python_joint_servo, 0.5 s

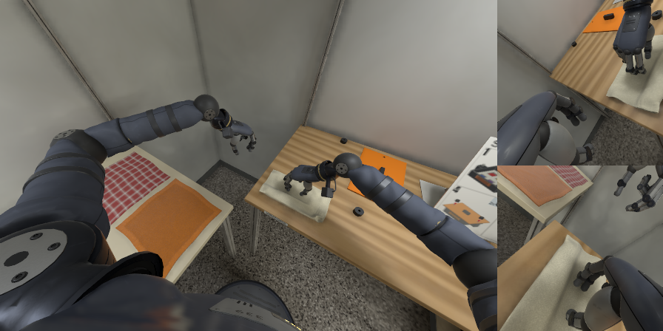R joints 58 30 -71 91 78 -59 -26, 520 -24 25, 0 0 -100, 22 98 0, 36, tips 15 21 124, 24 72 125, 6 73 125, -10 40 66, -21 39 60. L joints 71 57 -71 104 78 -58 4, 557 206 134, 0 0 -100, -75 66 0, 36, tips 15 -21 124, 24 -72 126, 6 -73 125, -10 -40 66, -21 -39 59. Torso joints 714. Base. Head 20 49. Camera 124 27 573, 62 23 -75, 34 -94 0
right.servo_j([1.017, 0.529, -1.232, 1.595, 1.368, -1.021, -0.448])
right.gripper.move(0.036)
right.move_thumb(0.015, 0.021, 0.124)
right.move_index(0.024, 0.072, 0.125)
right.move_middle(0.006, 0.073, 0.125)
right.move_ring(-0.010, 0.040, 0.066)
right.move_little(-0.021, 0.039, 0.060)
left.servo_j([1.235, 0.998, -1.245, 1.820, 1.364, -1.007, 0.074])
left.gripper.move(0.036)
left.move_thumb(0.015, -0.021, 0.124)
left.move_index(0.024, -0.072, 0.126)
left.move_middle(0.006, -0.073, 0.125)
left.move_ring(-0.010, -0.040, 0.066)
left.move_little(-0.021, -0.039, 0.059)
torso.move(0.714)
base.move(0.000, 0.000, 0.000)
head.move(0.350, 0.848)

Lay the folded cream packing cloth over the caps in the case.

right.servo_j([0.997, 0.522, -1.238, 1.574, 1.360, -1.002, -0.468])
right.gripper.move(0.028)
right.move_thumb(0.015, 0.026, 0.124)
right.move_index(0.024, 0.067, 0.125)
right.move_middle(0.006, 0.068, 0.125)
left.servo_j([1.235, 0.996, -1.245, 1.816, 1.365, -1.008, 0.072])
left.move_middle(0.006, -0.072, 0.125)
base.move(0.000, 0.000, 0.001)
